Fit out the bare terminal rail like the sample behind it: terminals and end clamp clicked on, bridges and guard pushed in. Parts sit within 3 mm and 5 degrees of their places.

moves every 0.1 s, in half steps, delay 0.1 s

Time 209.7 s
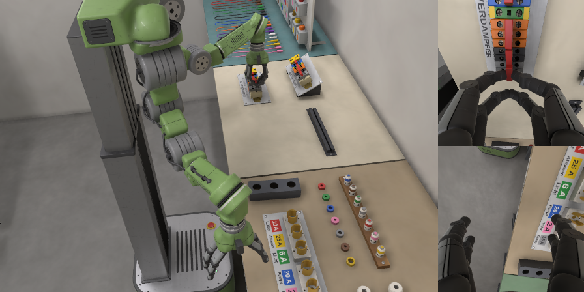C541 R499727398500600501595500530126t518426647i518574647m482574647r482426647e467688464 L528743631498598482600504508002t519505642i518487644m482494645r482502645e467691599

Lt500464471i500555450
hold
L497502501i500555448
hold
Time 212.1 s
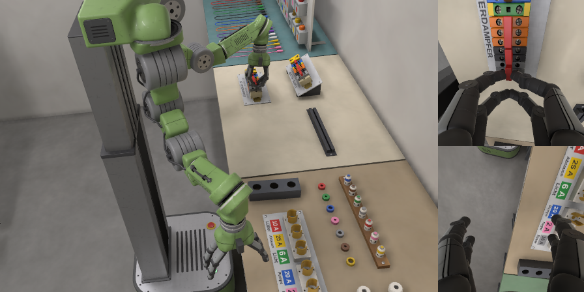C541 R500727399500600500595500530126t518426647i518574647m482574647r482426647e467688464 L528745631491598482599510506003t519505642i518487644m482494645r482502645e470690599

L497516501
L497518501
L497516501
L496516501
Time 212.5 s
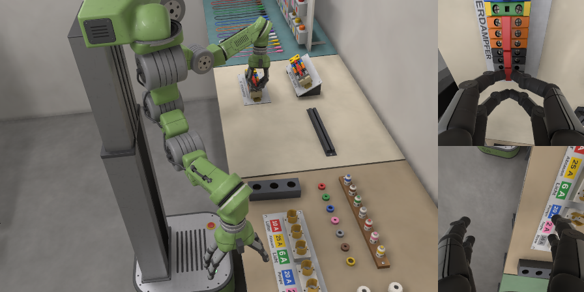C541 R499727398500600500595500530126t518426647i518574647m482574647r482426647e467688464 L528746631491598482599510506003t519505642i518487644m482494645r482502645e470691599

hold
hold
L496510499t499467474i500553454m500549451r500451448
L496504499t500483491i500530485m500528483r500472482
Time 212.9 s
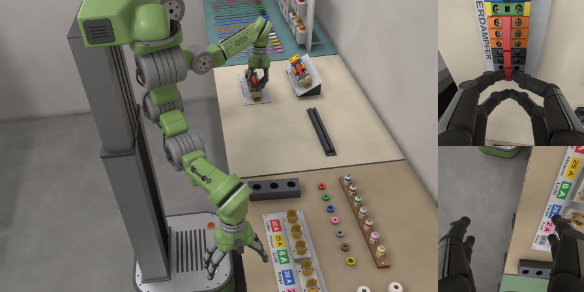C541 R499727398500600500595500530126t518426647i518574647m482574647r482426647e467688464 L528746631491598483599510506003t519505642i518487644m482494645r482502645e470691599

L496502499t501500500i500501500m500501500r500499500
L496498499498500499500t500501500i500499500m500499500r500501500
L496476501t500501499m500499499r500501499
L495450509t500501499i500499499m500499499r500501499
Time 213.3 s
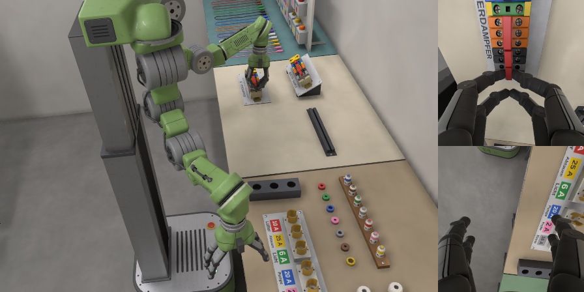C541 R500727399500600500595500530126t518426647i518574647m482574647r482426647e467688464 L527742631491598482599510506007t519507643i518485645m482491645r482505646e469690599

L491438541503500497500t500503500i500497500m500497500r500503500
Re500502500 L487444577506498494500t500513503i500489502m500488501r500515501e506458527
L484454600507498490500t500518504i500485502m500483501r500521501e507464538
L485466604507500490500i500489501
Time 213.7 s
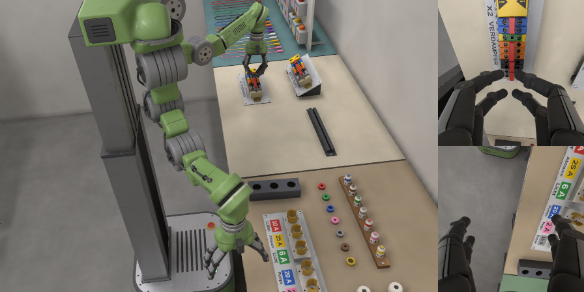C541 R500727398500600500595500530126t518426647i518574647m482574647r482426647e467688464 L526732645496599485600505507028t519520645i518476646m482481646r482517646e471681604

L485474590507500492500i500495500r500511500
L490480568506498495500t499503500i500501500m500496500
L493488536505500497500i500501500
hold
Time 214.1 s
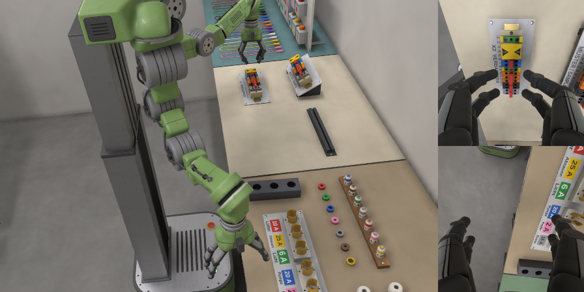C541 R500727399500600500595500530126t518426647i518574647m482574647r482426647e467688464 L524728660501599489600500507040t518527646i518472646m482472646r482528647e472679611

L498498499
L498498499
hold
hold
hold
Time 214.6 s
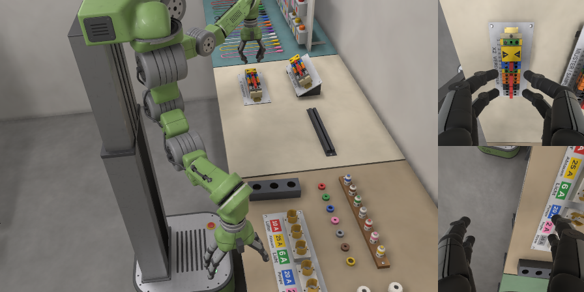C541 R500727399500600500595500530126t518426647i518574647m482574647r482426647e467688464 L524728660501599489600500507040t518527646i518472646m482472646r482528647e472679611

hold
hold
hold
hold
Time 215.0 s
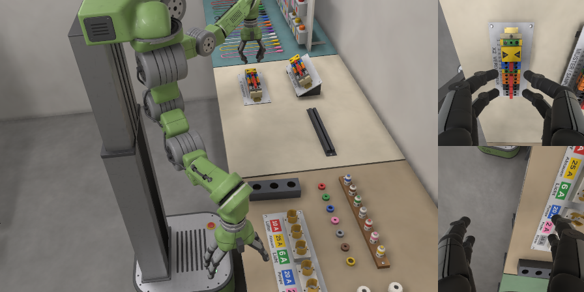C541 R500727399500600500595500530126t518426647i518574647m482574647r482426647e467688464 L524728660501599489600500507040t518527646i518472646m482472646r482528647e472679611

hold
hold
hold
hold
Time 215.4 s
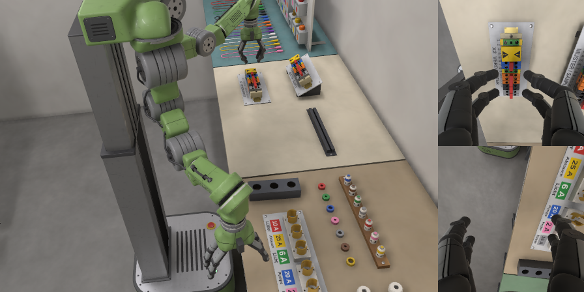C541 R500727399500600500595500530126t518426647i518574647m482574647r482426647e467688464 L524728660501599489600500507040t518527646i518472646m482472646r482528647e472679611

done
